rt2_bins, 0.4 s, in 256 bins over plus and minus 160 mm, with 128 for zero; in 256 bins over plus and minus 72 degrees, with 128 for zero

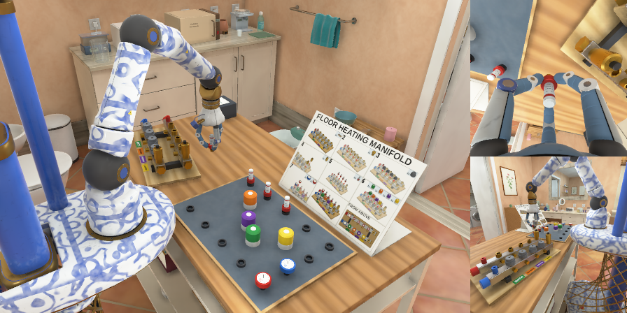R 469 196 143, 0 0 -100, 12 99 0, 22, tips 0 -18 146, 17 9 146, -17 11 146. Base. Camera -97 -818 801, 47 71 -52, 84 -54 1

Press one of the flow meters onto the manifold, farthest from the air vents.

0 123 200 134 128 128 146 242 128 128 128 128 128 128 128 128 128 128 128 128
